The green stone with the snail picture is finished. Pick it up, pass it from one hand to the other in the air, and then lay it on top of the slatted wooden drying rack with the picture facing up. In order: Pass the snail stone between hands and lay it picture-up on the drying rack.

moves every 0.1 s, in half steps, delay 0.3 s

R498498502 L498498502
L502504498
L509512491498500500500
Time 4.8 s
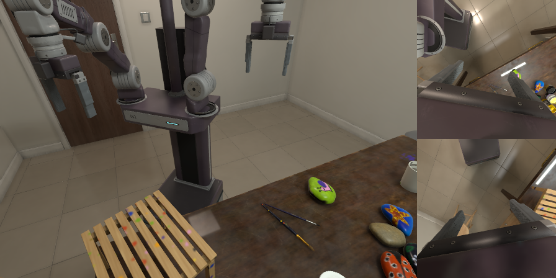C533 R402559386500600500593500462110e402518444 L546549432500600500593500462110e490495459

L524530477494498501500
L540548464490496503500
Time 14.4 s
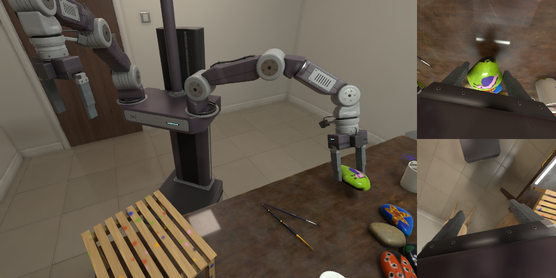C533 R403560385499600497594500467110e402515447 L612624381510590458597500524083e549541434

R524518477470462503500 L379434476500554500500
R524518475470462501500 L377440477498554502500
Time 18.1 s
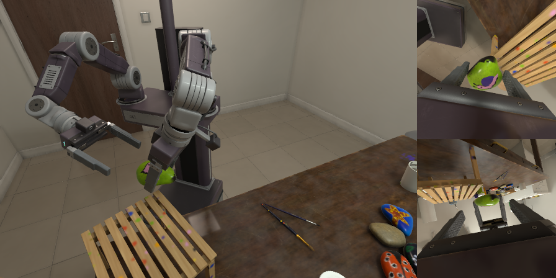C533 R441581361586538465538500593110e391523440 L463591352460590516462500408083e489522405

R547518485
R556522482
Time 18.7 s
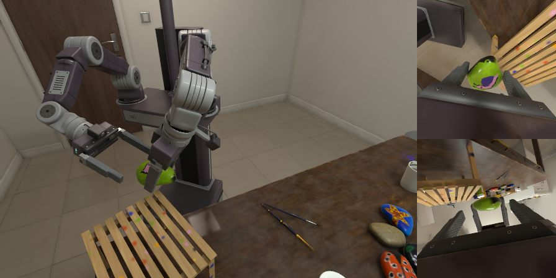C533 R450585357586538465538500593110e396527436 L463591352460590516462500408083e489522405

R518506496
hold
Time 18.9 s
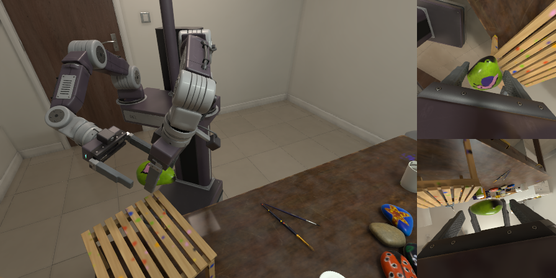C533 R456588355586538465538500593110e399530435 L463591352460590516462500408083e489522405

hold
R498496502
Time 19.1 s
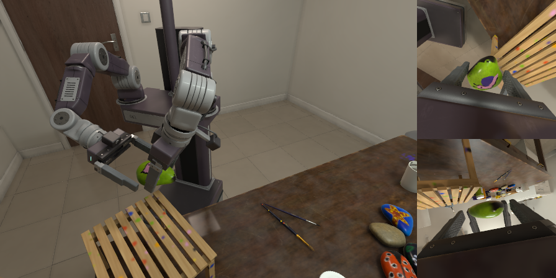C533 R459589354586538465538500593110e401531434 L463591352460590516462500408083e489522405

R498496502500500500460
R498498502500500500460
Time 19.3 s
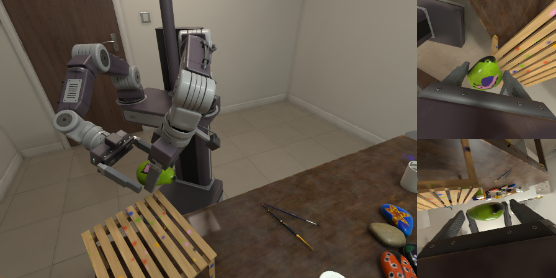C533 R460590354586538465538500593110e401532433 L463591352460590516462500408083e489522405

R498498504500500500460
R498498504500500500460
R498498504500500500490
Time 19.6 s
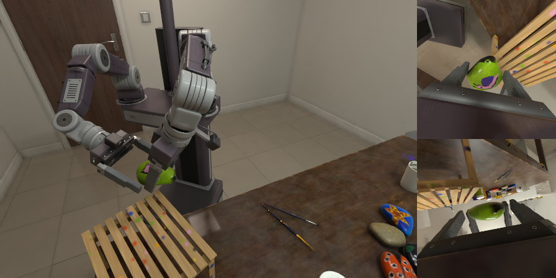C533 R460589354586538465538500593110e401532433 L463591352460590516462500408083e489522405

R498496502498500500490
R498498502498500500490
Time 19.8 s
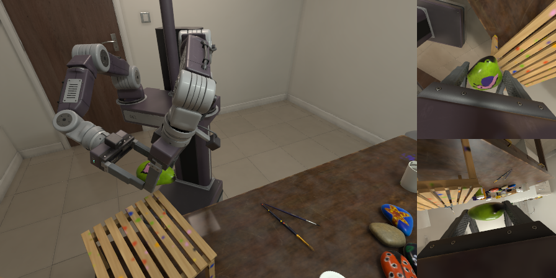C533 R460589354586538465538500593084e401532433 L463591352460590516462500408083e489522405

hold
hold
R498496504 L498494504502500502500
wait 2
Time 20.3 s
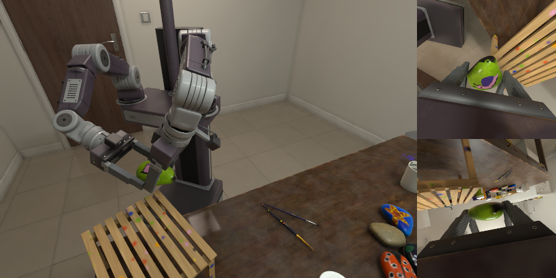C533 R460589354586538465538500593084e401532433 L463591352459590516462499407083e489522405

L500496504
hold
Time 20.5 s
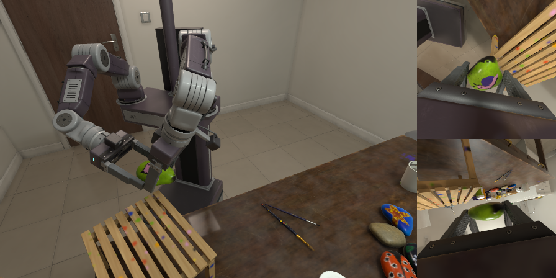C533 R460589354586538465538500593084e401532433 L463591352459590516462500408083e489522405

L500498504500500498528
hold
L498498504
hold
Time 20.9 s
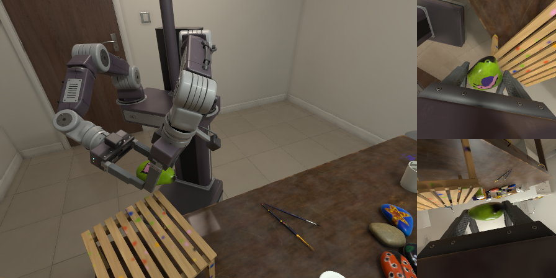C533 R460589354586538465538500593084e401532433 L463591352459590517462500408083e489522405

R500494502500500498500
hold
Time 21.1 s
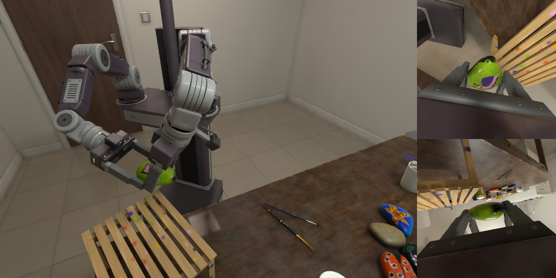C533 R460590354586538465538500593084e401532433 L463591352460590516462500408084e489522405

L500496502
L506488499
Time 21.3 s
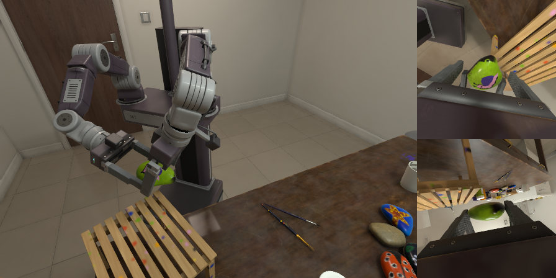C533 R460590354586538465538500593084e401532433 L463591352460590516462500408110e489522405

L518474496
L536452494
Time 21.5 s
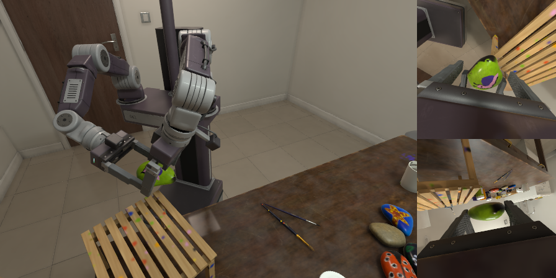C533 R460590354586538465538500593084e401532433 L463591352460590517462500408110e489522405

L552432499
R499496494500504500500 L569426527
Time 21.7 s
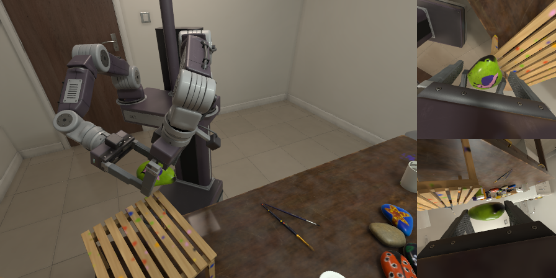C533 R460590354586538465538500593084e401532433 L464590352460590517462500408110e489522405

R498496480500510500500 L578428558
R496496460498518498500 L583432582
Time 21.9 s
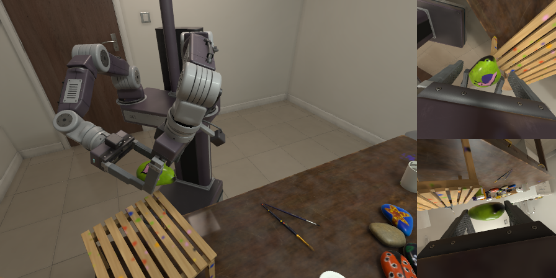C533 R460590354586538465538500593084e401532433 L467586351460590517462500408110e491523404

R496498440498526498500 L580438590
R495502414500536500500 L571446587502500500500
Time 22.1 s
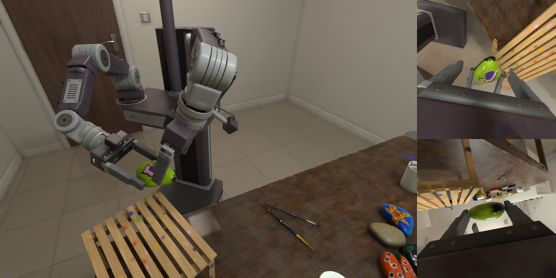C533 R460590353585538464539500592084e402532433 L474579352460590516462500408110e494522405

R493504396500542500500 L562456574
R491506390498546498500 L544468554
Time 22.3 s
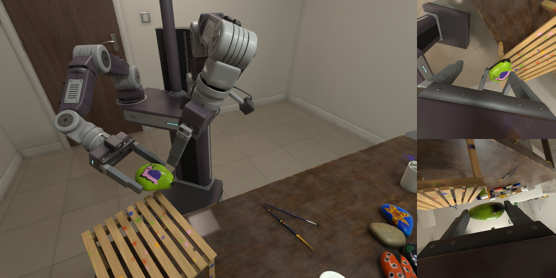C533 R460590349583538459544500590084e402533433 L483572360459590516462499407110e498515412

R489510397498546498500 L528480535
R492516420498538500500 L512488519
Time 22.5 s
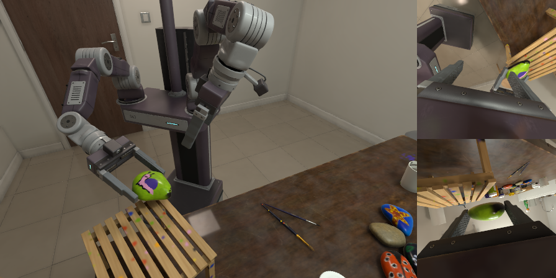C533 R460590340578538450554500584084e404536431 L491566369459590516463499407110e500510419

R492522445498530500500
R493522471498522498500
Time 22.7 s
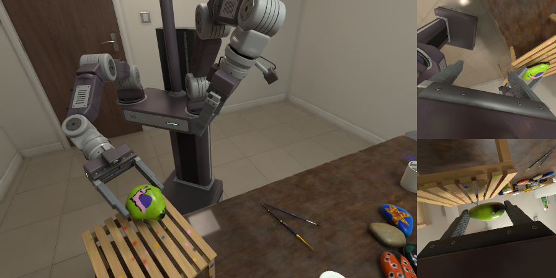C533 R459591328569538438567500574084e407541429 L496563374459590516463499407110e502507423

R495518488498512498500
R496508500
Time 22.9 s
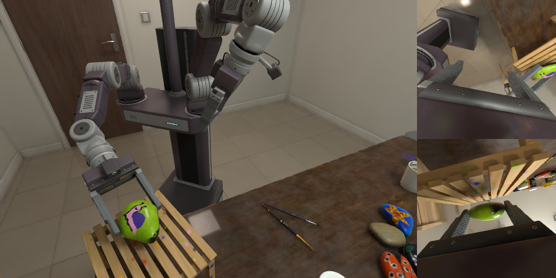C533 R459594319559538429577500564084e410546428 L498561376459590516463500407110e502507424

hold
L498498504
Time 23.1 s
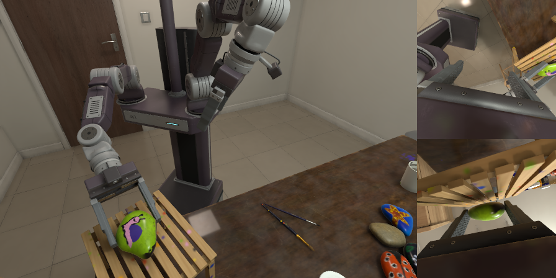C533 R458597315553538424582500557084e412550427 L498561376459590517462500407110e502507424

hold
hold
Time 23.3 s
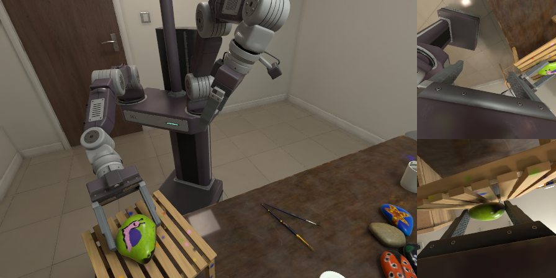C533 R458598315552538423583500556084e413551427 L498561376459590517462500407110e502507424

hold
hold
R500492504 L498498504
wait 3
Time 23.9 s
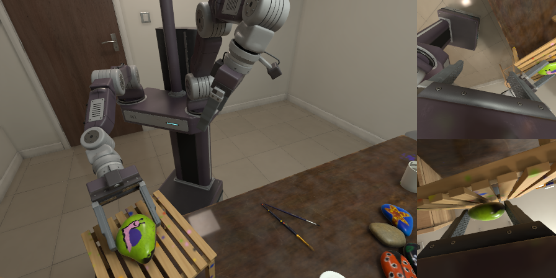C533 R458598315552538423583500556084e412551427 L498561376459590517462500407110e502507424

R498498504
R498500504
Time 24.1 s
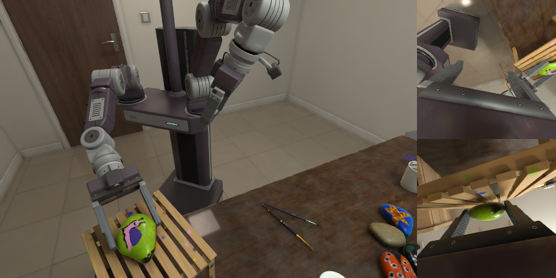C533 R458598315552538423583500556084e413551427 L498561376459590517462500407110e502507424

R498504504
R498504502
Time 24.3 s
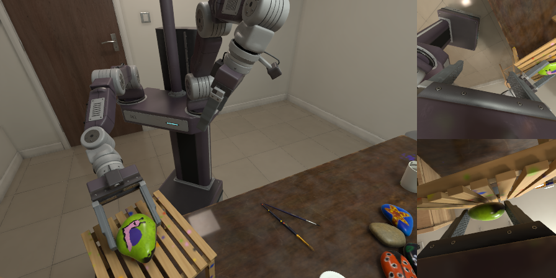C533 R458598315552538423583500556084e413551427 L498561376459590517462500407110e502507424

R498504502
R498504504
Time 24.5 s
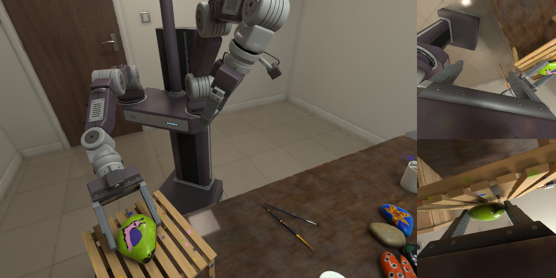C533 R458599315552538423583500556084e413551427 L498561376459590517462500407110e502507424

R498506504500502500500
R498510504
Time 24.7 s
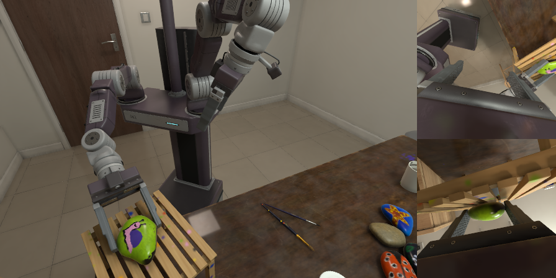C533 R458600315552538423583500556084e413552427 L498561376459590517462500407110e502507424

R498498504500500500500
hold
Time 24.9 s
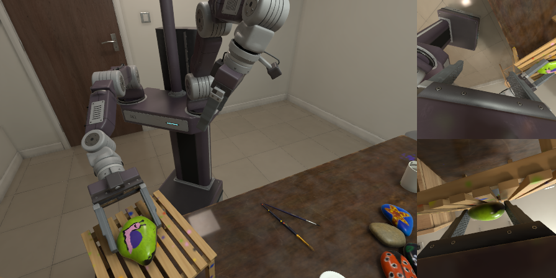C533 R458600315552537423583500556084e413552427 L498561376459590517462500407110e502507424

hold
hold
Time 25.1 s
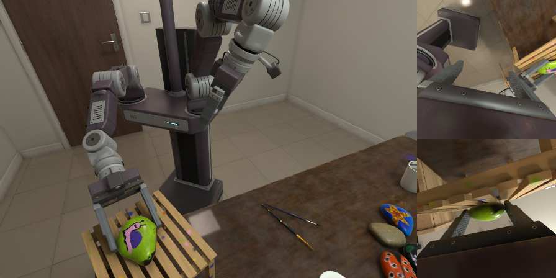C533 R458600315551537422583500555084e413552426 L497561377459590517462500407110e502507424

hold
hold
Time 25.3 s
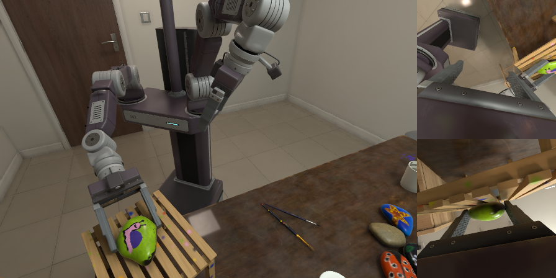C533 R458600315552537423583500555084e413552427 L498562376459590517462500407110e502507424

R498498504500500502525
R499498506
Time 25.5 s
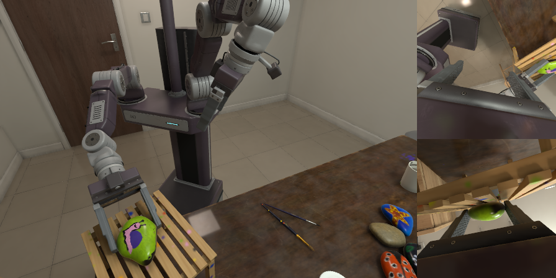C533 R458600315552537423583500555084e413552427 L498561376459590517462500407110e502507424

R493494513
R486486524
R474470539
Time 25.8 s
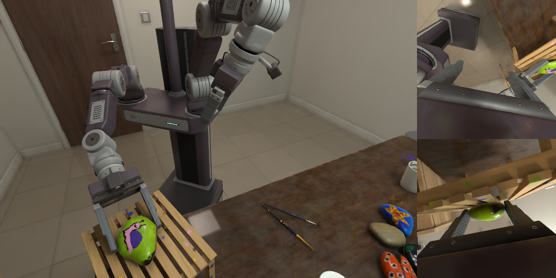C533 R458600315551537423583500555084e413552427 L498561376459590517462500407110e502507424

R464458556
R457442567
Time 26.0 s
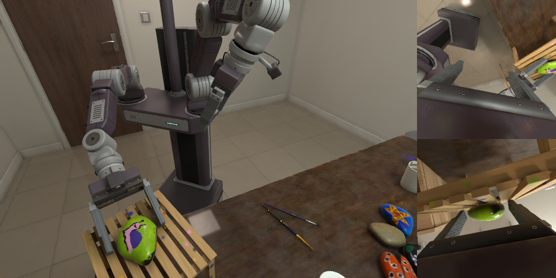C533 R457600315551538423583500555110e413551427 L498561376459590517462500407110e502507424

R455432571
R457434567
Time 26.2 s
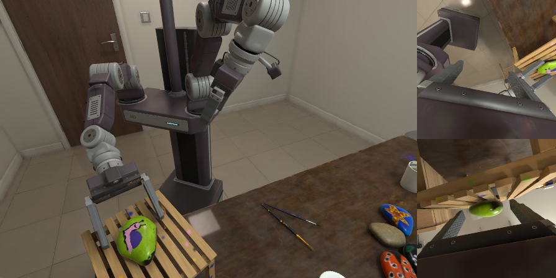C533 R455597319551538423583500555109e411544429 L497561376459590517462500407110e502507424

R464442558
R474458543
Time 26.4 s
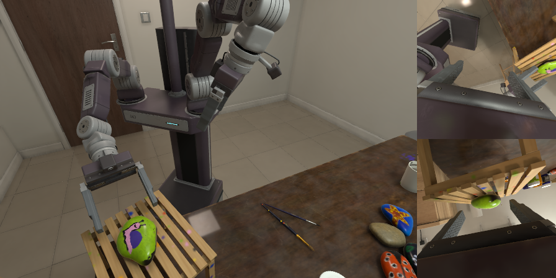C533 R451592325551537422583500555109e409534433 L497561376459590517462500407110e502507424

R485474528
R493486513
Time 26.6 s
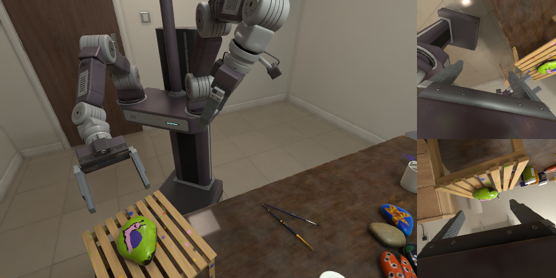C533 R447586331551537422584500555109e406524438 L497561376459590517462500407110e502507424

R496494504
hold
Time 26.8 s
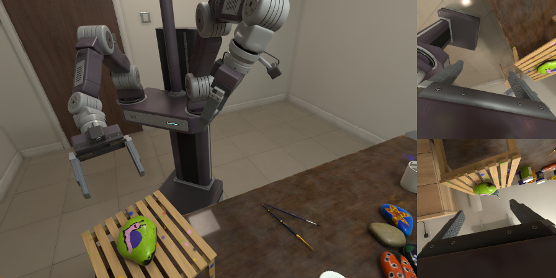C533 R443580337551537422583501555109e405519443 L497561377459590517462500407110e502507424

hold
hold
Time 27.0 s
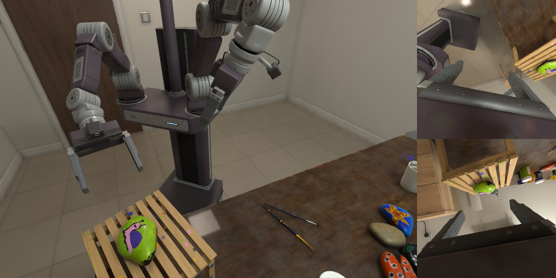C533 R443579338551538423583500555109e404518444 L498561376459590517462500407110e502507424

hold
hold
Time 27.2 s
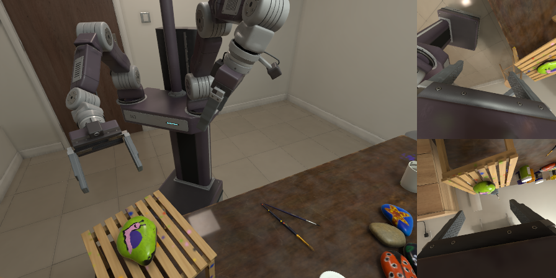C533 R442579338551538423583500555109e404518444 L497561376459590517462500407110e502507424

R500500502
hold
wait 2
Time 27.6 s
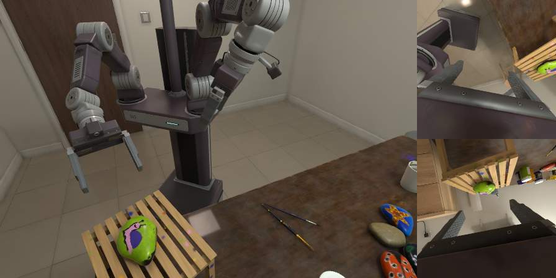C533 R442579338551538423583500555109e404518444 L498561376459590517462500407110e502507424

hold
hold
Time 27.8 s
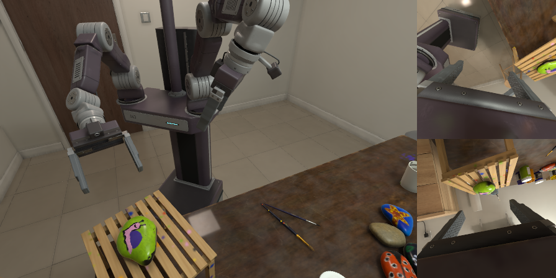C533 R443579338551538423583500555109e404518444 L498561376459590517462500407110e502507424

hold
hold
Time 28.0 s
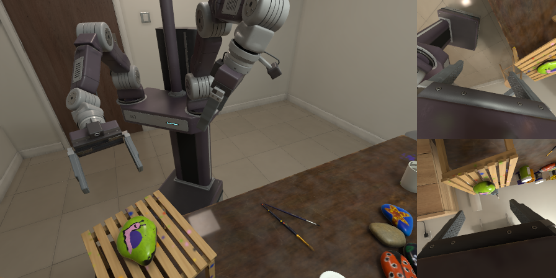C533 R443579338551538423583500555109e404518444 L498561376459590517462500407110e502507424

hold
hold
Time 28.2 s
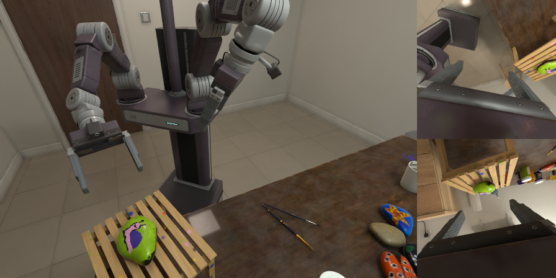C533 R443579338551538423583500555109e404518444 L498561376459590517462500407110e502507424

hold
hold
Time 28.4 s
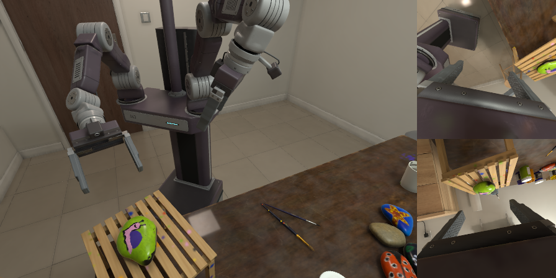C533 R443579338551538423583500555109e404518444 L498561376459590517462500407110e502507424

done
